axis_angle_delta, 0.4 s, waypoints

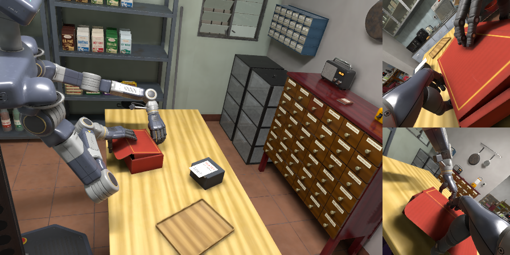R 417 11 914, 39 5 -92, 91 13 40, 96, tips 16 -17 121, 21 106 124, 4 106 125, -12 107 122, -28 104 102. L 597 36 874, 3 -17 -98, 13 98 -17, 30, tips 15 -25 124, 21 -70 125, 4 -69 125, -13 -69 122, -27 -72 109. Base. Camera 23 -1070 1727, 50 70 -51, 85 -50 15

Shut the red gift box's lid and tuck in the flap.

right position: 2.4 -0.2 1.4; rotation: 0.09 -0.99 -0.13 2.3; gripper: 9.3; thumb: -0.2 0.9 0.3; index: 0.0 0.0 0.0; middle: 0.0 0.1 0.0; ring: 0.0 0.0 0.0; little: 0.0 0.0 0.0
left position: -0.1 0.0 0.0; rotation: -0.07 -0.23 -0.97 0.4; gripper: 3.0; thumb: 0.0 0.0 0.0; index: 0.1 0.0 0.0; middle: 0.0 0.1 0.0; ring: 0.0 0.0 0.0; little: 0.0 0.0 0.0
base: 0.0 0.0 0.0
